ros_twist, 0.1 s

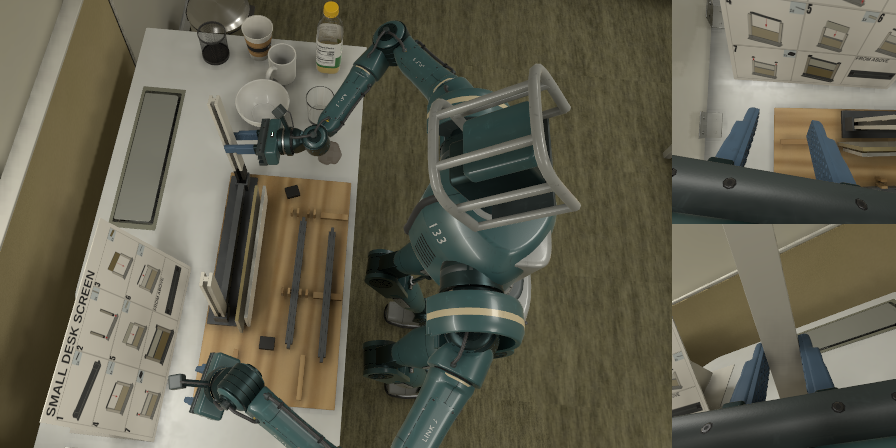R 577 -244 200, 99 3 -16, 0 -99 -17, 29. L 550 339 253, 52 -10 -85, -19 -98 0, 50. Base. Camera 317 510 1443, -1 -41 -91, -100 -8 4

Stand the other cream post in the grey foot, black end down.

right_twist: {linear: {x: 0.002, y: 0.005, z: -0.031}, angular: {x: 0.00, y: 0.00, z: 0.00}}
right_gripper: {position: 0.000}
left_twist: {linear: {x: 0.000, y: 0.000, z: 0.000}, angular: {x: 0.00, y: 0.00, z: 0.00}}
left_gripper: {position: 0.050}
cmd_vel: {linear: {x: 0.000, y: 0.000}, angular: {z: 0.00}}
